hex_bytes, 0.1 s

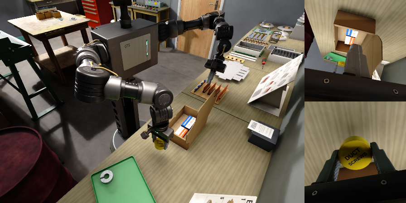R 27 657 440, 0 100 -1, -79 0 62, 55. L 330 558 798, -35 82 -46, 80 0 -61, 0. Base. Camera 776, -1 66 75, 100 1 0

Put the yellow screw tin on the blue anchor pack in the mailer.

6927ED802800800800898800800800800800800FFF800800800
